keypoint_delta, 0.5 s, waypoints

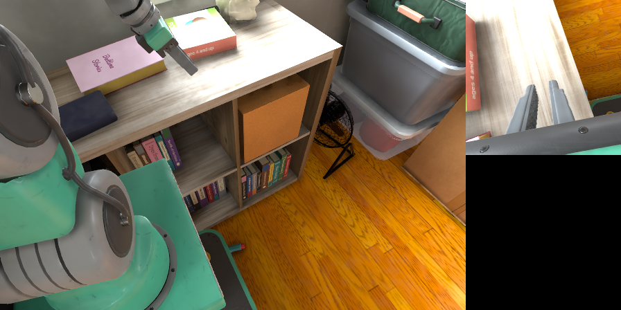R -129 394 567, 41 89 20, 42 1 -91, 18. Camera 1245, -4 81 59, 100 5 0

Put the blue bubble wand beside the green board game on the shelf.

R600498407447519492454521463
